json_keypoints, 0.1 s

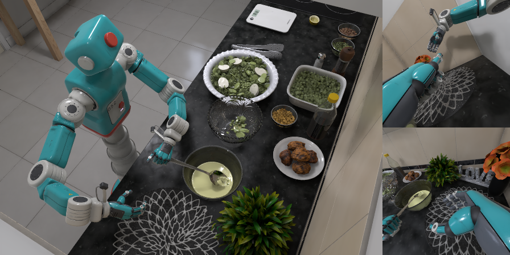R 385 -286 1100, 0 86 -50, 97 -13 -23, 41, tips 10 6 82, 14 56 82, 3 56 82, -8 56 81, -18 58 72. L 330 -139 999, -23 -65 -73, -36 75 -56, 0, tips 36 -66 51, 15 -31 37, 3 -30 35, -8 -28 32, -20 -28 31. Camera 719 -502 1936, -31 49 -82, 88 48 -4
{"right": {"points": [384.8, -389.5, 1160.7, 355.5, -281.7, 1107.3, 414.3, -289.7, 1093.6], "thumb": [9.9, 5.6, 82.0], "index": [13.8, 56.3, 82.3], "middle": [2.7, 56.4, 82.4], "ring": [-8.3, 56.2, 80.6], "little": [-17.9, 58.1, 72.3]}, "left": {"points": [357.3, -61.2, 1085.9, 326.6, -131.8, 993.3, 333.8, -146.7, 1004.5], "thumb": [35.7, -66.3, 51.5], "index": [15.2, -31.3, 37.4], "middle": [3.2, -30.0, 35.3], "ring": [-8.4, -28.3, 31.6], "little": [-19.5, -27.8, 30.8]}}

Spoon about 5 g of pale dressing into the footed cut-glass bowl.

{"right": {"points": [384.8, -389.5, 1160.6, 355.4, -281.6, 1107.3, 414.5, -289.7, 1093.4], "thumb": [9.9, 5.1, 81.8], "index": [14.1, 55.5, 82.7], "ring": [-8.1, 56.1, 80.6]}, "left": {"points": [357.0, -62.1, 1084.5, 327.0, -132.4, 991.5, 334.2, -147.4, 1002.7], "thumb": [35.6, -66.4, 51.4], "index": [15.4, -33.9, 36.2], "middle": [3.2, -32.7, 34.2], "ring": [-8.6, -30.9, 30.1], "little": [-19.7, -29.4, 29.6]}}
